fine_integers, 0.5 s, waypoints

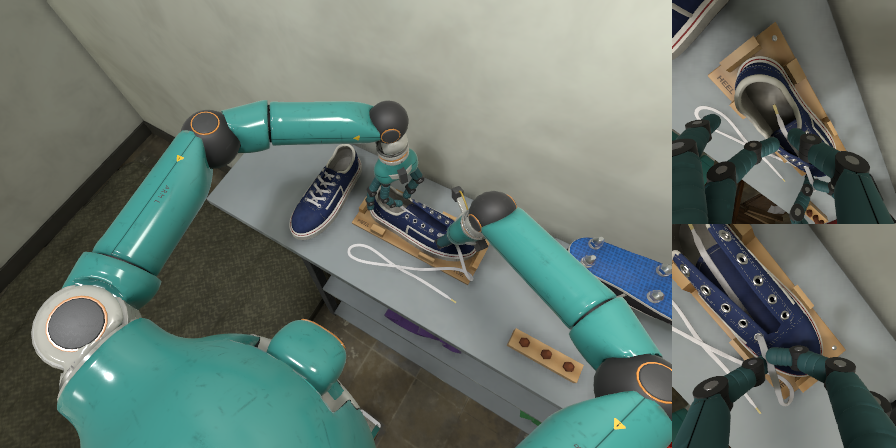R 529 -96 866, 16 17 -97, 80 -60 3, 15, tips 0 -17 146, 12 -8 133, -12 38 146. L 545 50 901, 0 -16 -99, 80 -59 10, 37, tips 0 12 145, 12 -72 147, -12 -12 146. Base. Camera 144 -131 1693, 31 31 -90, 54 -84 -10
52935,-9551,86554,-27212,-13628,-3449,1458,0,-1671,14571,1152,-795,13308,-1151,3788,14640,54529,5027,90122,26719,13484,-1033,3699,0,1228,14533,1151,-7192,14661,-1152,-1171,14633,0,0,0

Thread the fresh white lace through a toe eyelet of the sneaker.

52935,-9542,86557,-27212,-13629,-3449,1321,0,-1528,14520,1151,-745,13334,-1152,3801,14670,54946,5997,89669,29004,8622,0,3714,0,1208,14524,1151,-7217,14645,-1151,-1164,14637,4,-2,-1
